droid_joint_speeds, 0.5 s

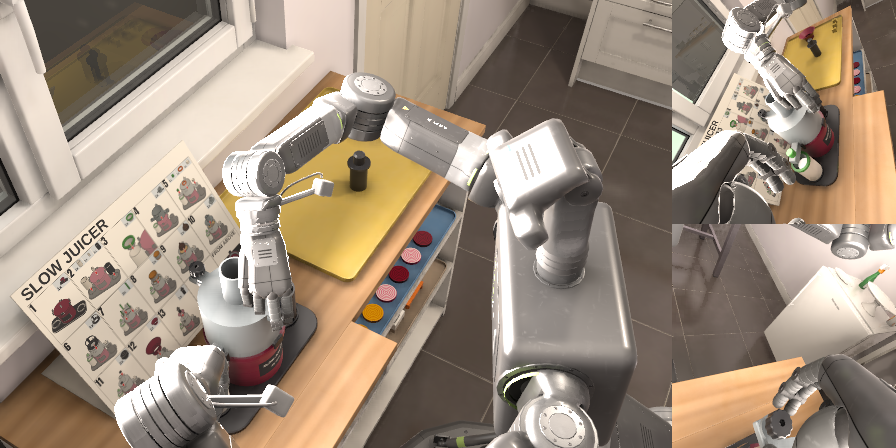R joints 107 26 -82 91 124 -74 -42, 435 7 1023, 1 0 -100, -30 96 0, 34, tips 15 22 124, 23 71 126, 7 71 126, -10 40 66, -21 39 59. L joints 102 49 -48 82 114 -107 -31, 461 261 1154, 0 -1 -100, -20 98 -1, 32, tips 15 -23 124, 24 -70 125, 6 -70 125, -10 -40 66, -22 -39 59. Torso joints 220. Base. Camera 261 667 1957, 8 -67 -74, -99 -13 0

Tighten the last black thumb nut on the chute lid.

[-0.07, -0.51, 0.10, -0.71, 0.18, -1.01, -1.40, 0.64, 0.000, 0.000, 0.000, 0.000, 0.000, 0.000, 0.000, 0.000, 0.000, 0.000, 0.000, 0.000, 0.000, 0.000, 0.000, 0.00, 0.00, 0.00, 0.01, 0.00, 0.00, 0.01, 0.67, 0.000, 0.000, 0.000, 0.000, 0.000, 0.000, 0.000, 0.000, 0.000, 0.000, 0.000, 0.000, 0.000, 0.000, 0.000, 0.001, 0.000, 0.000, 0.000]
